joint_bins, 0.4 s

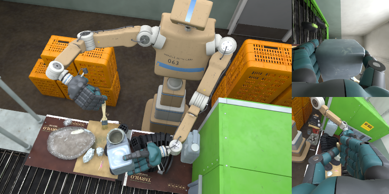R joints 20 83 82 140 -87 -11, 492 -416 519, 25 84 -48, 88 1 48, 0, tips 0 -17 179, 43 9 183, 14 9 183, -14 9 183, -43 9 183. L joints 51 -9 43 -92 43 -90, 734 -218 341, 44 -90 -1, -2 -2 100, 136, tips 0 82 181, 43 -80 184, 14 -80 184, -14 -80 184, -43 -80 184. Torso joints 687. Camera 980 -105 1480, -50 -7 -86, -16 99 2

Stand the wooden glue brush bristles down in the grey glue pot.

156 103 142 100 129 168 0 128 128 128 128 128 128 128 128 128 128 128 128 128 128 128 127 128 129 127 128 129 198 128 128 128 128 128 128 128 128 128 128 128 128 128 128 128 128
